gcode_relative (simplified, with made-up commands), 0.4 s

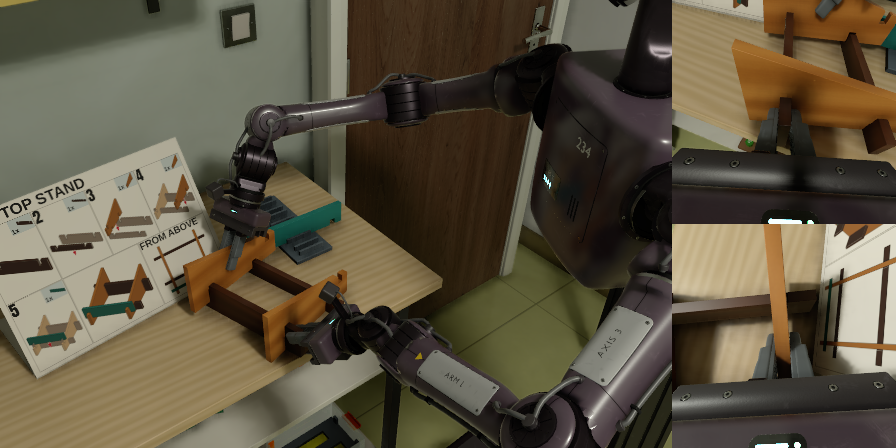R 656 -260 76, 35 36 -87, 72 -69 0, 12. L 536 -70 50, 62 -59 -53, -69 -73 1, 12. Base. Camera 588 757 904, -12 -80 -59, -99 14 0

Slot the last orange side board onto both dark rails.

T1 G91 G1 X0.1 Y0.3 Z-4.6 A0.0 B0.0 C0.0 S0.3
T2 G91 G1 X0.0 Y0.0 Z0.0 A0.1 B0.1 C-0.1 S0.0
